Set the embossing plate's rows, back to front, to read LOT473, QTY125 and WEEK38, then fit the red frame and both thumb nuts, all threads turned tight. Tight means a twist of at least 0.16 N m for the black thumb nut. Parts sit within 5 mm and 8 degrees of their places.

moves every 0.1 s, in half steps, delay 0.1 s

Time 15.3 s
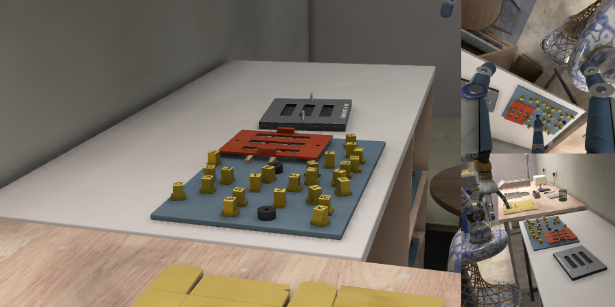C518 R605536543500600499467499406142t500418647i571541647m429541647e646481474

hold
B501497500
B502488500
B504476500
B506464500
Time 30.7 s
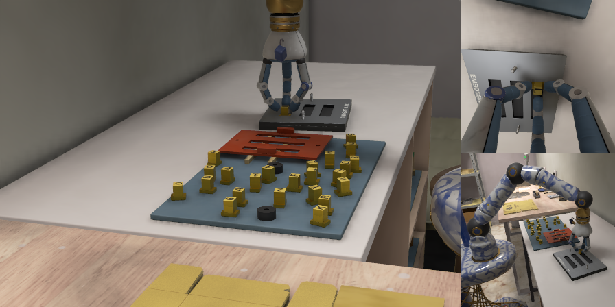C518 R525588609499600497423501563024t500479646i517510646m483510646e570498549

R477464440500470500500
R464482411501456498500m499500500
R454492388501444498500
R450498374500438500500
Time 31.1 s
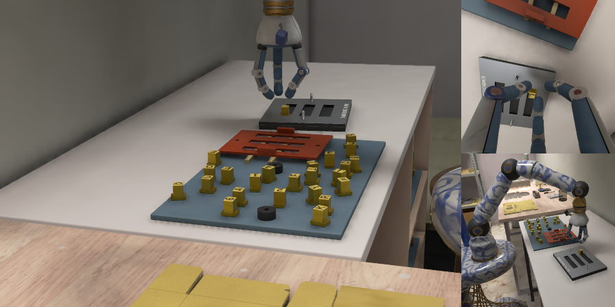C518 R520580598500600497412501547025t500479646i518511647m483510646e573493542

R450500369500436500500
R448500367500434500500
R448500367500434500500
R448498370502436501500
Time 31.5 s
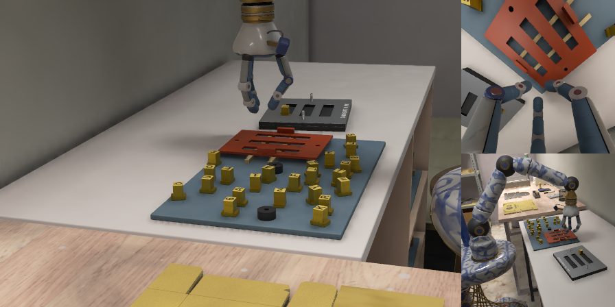C518 R510580571501600499400501502026t500479646i518511647m482510646e575490533

R450498369500436503500e488504457
R448500367499434502500
R448500370499436502500
R454502380499440502500
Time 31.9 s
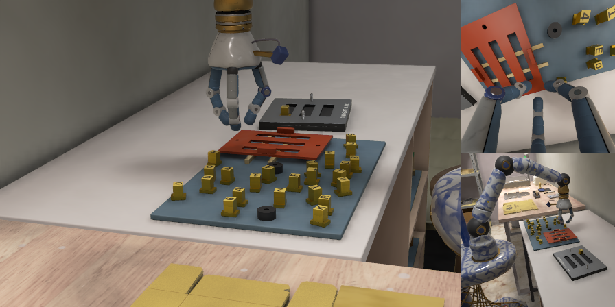C518 R499580544501600500410501457026t500479646i518511647m482510646e573491524

R459506392499448502500
R467514417499458502500
R479520450499474502500
R490520474499486502500
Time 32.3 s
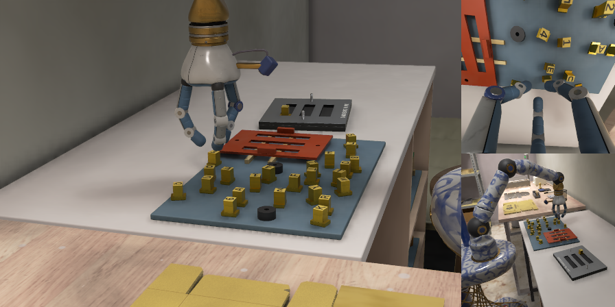C518 R490581522500600500433500426026t500479646i518511647m482510646e567495518

R498516490
R498510499
hold
hold
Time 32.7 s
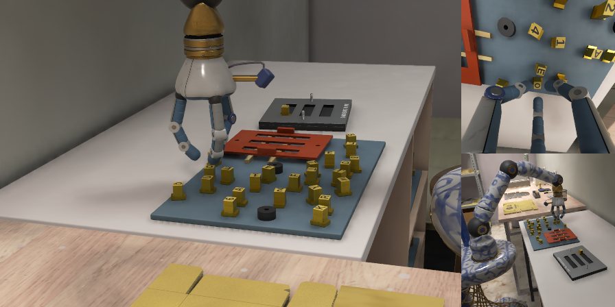C518 R489585518500600500437500422026t500479646i518511647m482510646e566496517

hold
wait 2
R503516500t500505500i495497499m504498500
R503532500
R500534500i495497500
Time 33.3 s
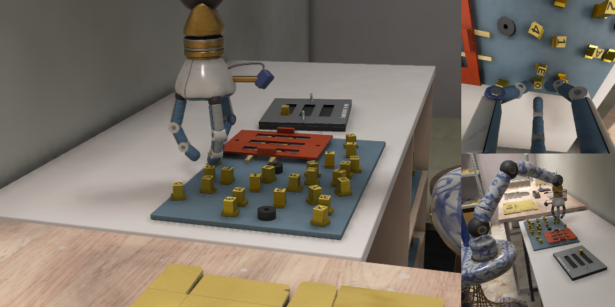C518 R489586518500600500437500422024t500480646i517510647m482510646e565496517

R500524500t500503500m504498500
R500512500t500503499i497498499m503498499
Rt500506497i493495495m507496496
Rt500508496i490493494m509495495
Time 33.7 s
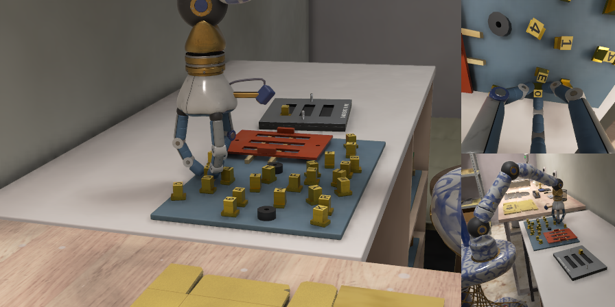C518 R489591518500600500437500422015t500484647i513508647m487508646e564498517

Rt500506497i492495495m506496496
Rt500504498i495496497m504498498
hold
Ri495495497
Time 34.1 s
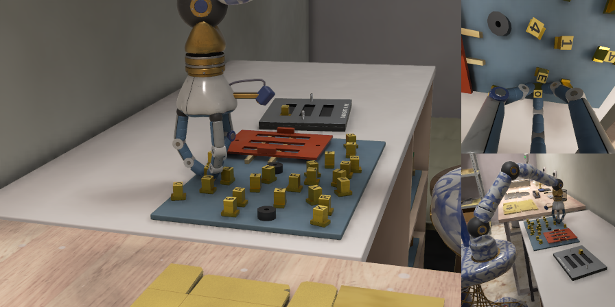C518 R489591518500600500437500422013t500485646i512508646m488507645e564498517

hold
R500498500
R500490500
R502480501
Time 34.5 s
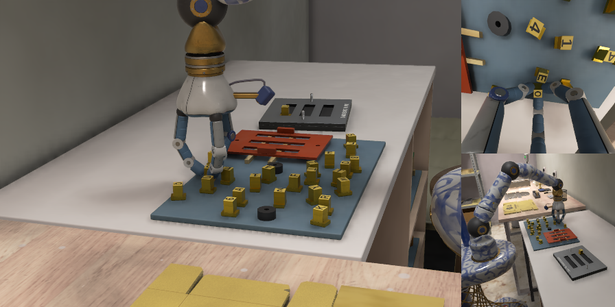C518 R489591518500600500437500422013t500485646i512508646m488507645e564498517

R502460504503502500500
R503444513501506498500
R513446531500516500500
R521462556500526500500
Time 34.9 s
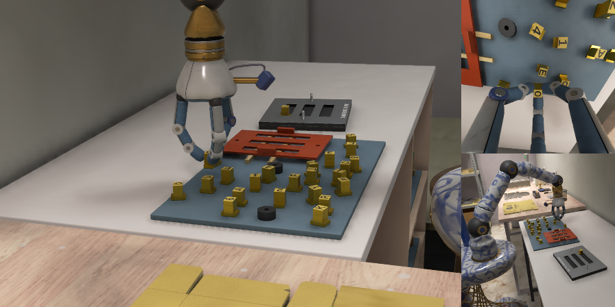C518 R489584519500600500436500423013t500485646i512508646m488507645e566496518

R534478585500542500500t500506498i493494496m505497498
R541492605500552500500t500507497i492493495m506497497
R546498620500560500500t500505498i495495497m503498499e523482526
R548500624500562500500e518488525
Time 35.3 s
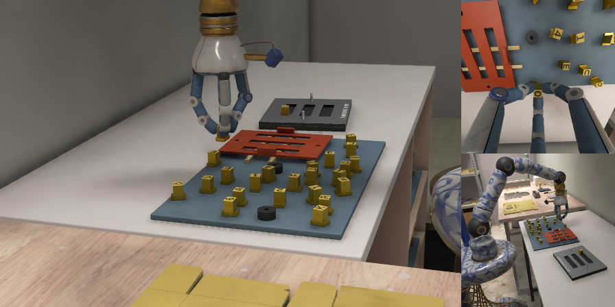C518 R495579535500600500418500443013t500485646i512508646m488507645e572491522

R550500626501562498500
R549498627501562498500
R547500626500562500500
R548500624500560500500
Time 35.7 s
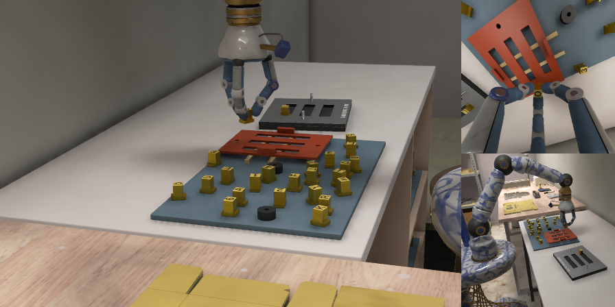C518 R506578561500600500401500485013t500485646i512508646m488507646e575489529

R550500626501560498500
R548500624501562498500
R547500623500562500500
R548500619502558501500
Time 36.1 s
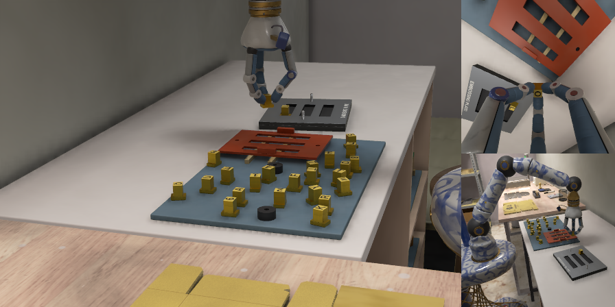C518 R516579587500600500404500529013t500485646i512508646m488507646e575491537

R543502605503552500500
R535508587501544498500
R522516559500528500500
R512522533502516501500
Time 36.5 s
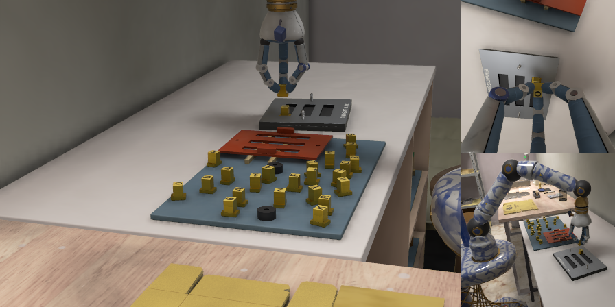C518 R525579609500600500422500562013t500485646i512508646m488507646e572495547

R506516512
R503510503i495494496
R500504500
hold
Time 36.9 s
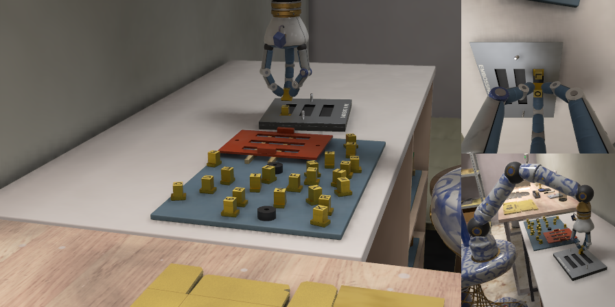C518 R526583613500600500427500568013t500485646i512508646m488507646e571497549

hold
hold
hold
R499510502498496499500
R499520502498494499500e487510503
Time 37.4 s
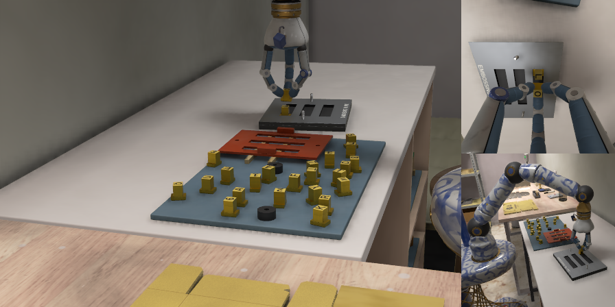C518 R526583613500600501426499568013t500485646i513507645m488507646e571497549

R499524502
R500522497
R500520497
R500518497
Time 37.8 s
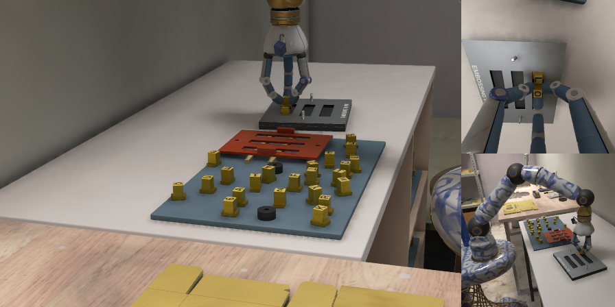C518 R526588613500600500425500566013t500485646i513507645m488507646e569499550

R500514497
R501512498
Rt500506497i495493497m504498498
Rt500507496i494492496m505498497
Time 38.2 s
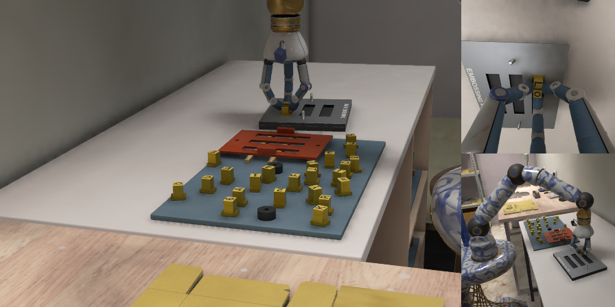C518 R526590613500600500425500566013t500485646i512508645m488507646e569499550

Ri493492496m506497497
Rt500507497
Rt500505498i495494497m504497498
Rt500502499i498498499m501499499
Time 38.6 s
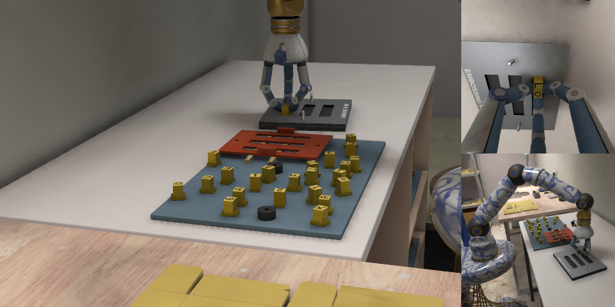C518 R526591613500600500425500566012t500485645i512508645m488507645e569500550

Rt500499500i501500500m499500500
Rt500499500i501501500m499501500
Rt500498500i502501500m498501500
Rt500498500m498501500
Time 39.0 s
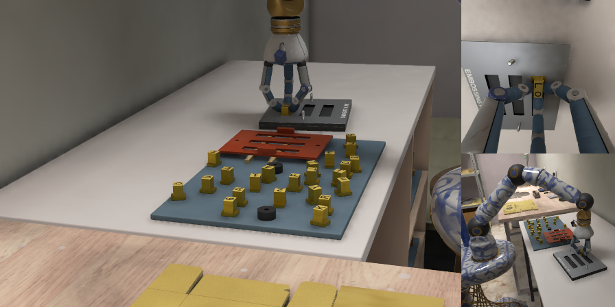C518 R526591613500600500425500566015t500484646i513509645m487508645e569500550

Rt500498500i502500500
hold
R500498500
R500490500t500499500m498501500
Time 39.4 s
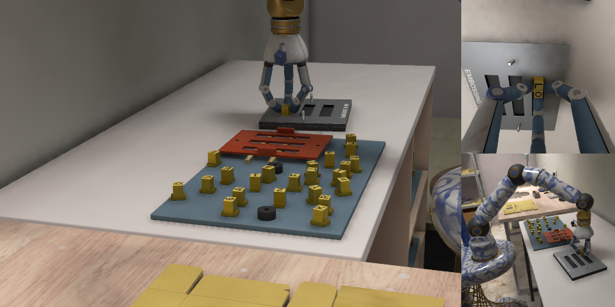C518 R526591613500600500425500566019t500482646i515509645m485509645e569500550

R498478499t500498501i502501501m498501501
R499460494500496500500m497502501
R500446487500488500500t500498501i502501501m498501501
R501452470500472500500
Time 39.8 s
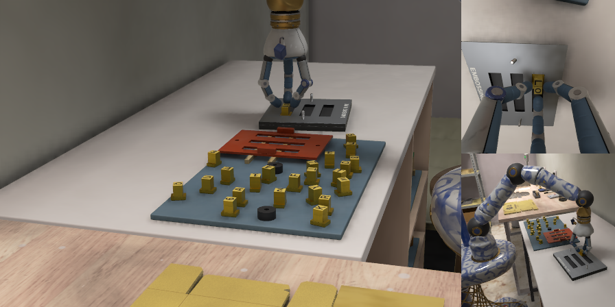C518 R526587612500600500424500565022t500480646i516510646m484510646e570498549

R501470452500458500500i501500500
R502488432500440500500
R501496416500428500500
R502498409500422500500
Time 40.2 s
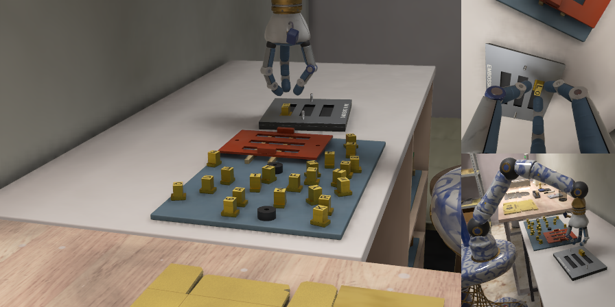C518 R526580603500600500409500541025t500479647i517510646m483510646e576492544

R502498406498420499500
R503498407498420499500
R503500407498420499500
R502500406500420500500
